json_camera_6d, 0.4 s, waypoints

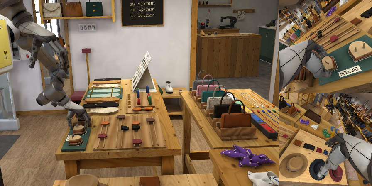R -307 -97 975, 2 96 29, 98 4 -22, 104, tips 9 -10 133, 25 112 135, 7 113 135, -11 113 131. L -324 180 1537, 3 96 29, -98 8 -16, 55, tips 13 -14 134, 26 -84 135, 7 -87 135, -11 -46 60. Base. Camera 1521, -3 -96 -29
{"right": {"position": [-0.307, -0.097, 0.975], "rotation": [0.221, -0.290, 0.931, 0.975, 0.043, -0.218], "gripper": 0.104, "thumb": [0.009, -0.010, 0.133], "index": [0.025, 0.112, 0.135], "middle": [0.007, 0.113, 0.135], "ring": [-0.011, 0.113, 0.131]}, "left": {"position": [-0.324, 0.180, 1.537], "rotation": [0.178, 0.284, -0.942, -0.984, 0.076, -0.163], "gripper": 0.055, "thumb": [0.013, -0.014, 0.134], "index": [0.026, -0.084, 0.135], "middle": [0.007, -0.087, 0.135], "ring": [-0.011, -0.046, 0.060]}, "base": [0.000, 0.000, 0.000]}

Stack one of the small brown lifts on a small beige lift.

{"right": {"position": [-0.307, -0.097, 0.975], "rotation": [0.221, -0.290, 0.931, 0.975, 0.044, -0.217], "gripper": 0.104, "thumb": [0.009, -0.010, 0.133], "index": [0.025, 0.112, 0.135], "middle": [0.007, 0.113, 0.135], "ring": [-0.011, 0.113, 0.131]}, "left": {"position": [-0.320, 0.142, 1.529], "rotation": [-0.144, 0.289, -0.946, -0.989, -0.019, 0.145], "gripper": 0.061, "thumb": [0.012, -0.012, 0.134], "index": [0.026, -0.090, 0.135], "middle": [0.007, -0.090, 0.135], "ring": [-0.011, -0.044, 0.070]}, "base": [0.000, 0.000, 0.000]}
